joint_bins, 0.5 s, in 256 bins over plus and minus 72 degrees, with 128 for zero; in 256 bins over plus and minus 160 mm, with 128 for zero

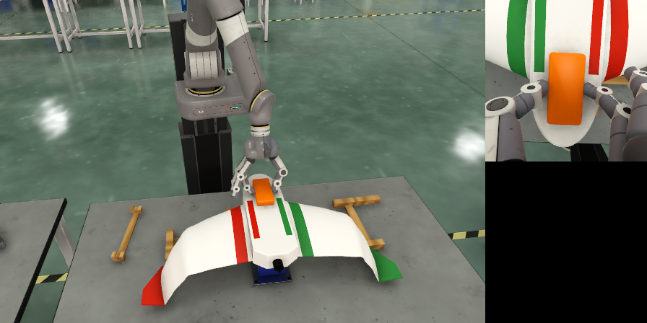R joints 5 27 30 143 79 -28 49, 456 116 209, 37 -4 -93, -11 -99 0, 50, tips 0 -38 176, 30 95 176, 0 35 178, -30 94 176. Torso joints 895. Base. Camera 1331 -142 981, -79 17 -59, 23 97 -2

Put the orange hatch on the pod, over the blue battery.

128 128 128 128 128 128 128 89 128 105 134 128 128 128 128 160 139 128 128 128 128 128 128 128
